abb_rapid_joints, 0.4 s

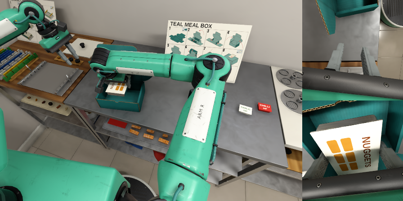R joints 97 17 -93 104 -102 86 -92, 568 23 980, 31 0 -95, 1 100 0, 92. L joints 103 49 -85 98 -70 92 -60, 590 226 1096, -1 -26 -97, -94 34 -8, 34. Torso joints 592. Base. Camera 103 -235 1521, 58 13 -80, 17 -99 -3
T_ROB_R: MoveAbsJ [96.8,16.6,-93.4,103.5,-102.3,86.4,-92.0], vmax, fine, tool0;
T_ROB_R: g_MoveTo 92.3;
T_ROB_L: MoveAbsJ [102.6,49.3,-85.2,97.5,-69.9,91.7,-59.7], vmax, fine, tool0;
T_ROB_L: g_MoveTo 34.2;
Set_torso [592.0];
Set_base [0.0,0.0,0.0];

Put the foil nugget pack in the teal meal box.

T_ROB_R: MoveAbsJ [95.3,16.5,-94.7,103.6,-104.2,85.1,-91.5], vmax, fine, tool0;
T_ROB_R: g_MoveTo 90.0;
T_ROB_L: MoveAbsJ [102.5,49.2,-85.2,97.5,-69.9,91.7,-59.8], vmax, fine, tool0;
Set_base [-0.1,0.0,0.0];
